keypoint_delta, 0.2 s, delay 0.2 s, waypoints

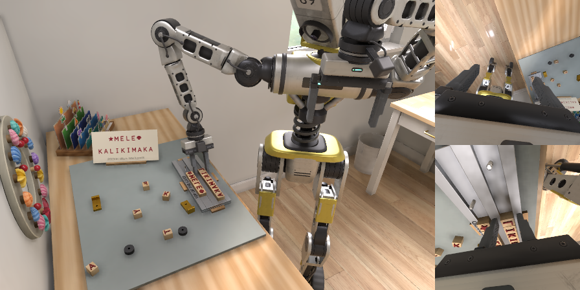R -59 720 948, 13 95 -28, 90 0 44, 38. L 248 291 552, 0 100 0, -99 0 16, 110. Base. Camera 766, 0 54 84, 100 0 0

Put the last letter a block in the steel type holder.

R492475488509500499503500509 L500500500
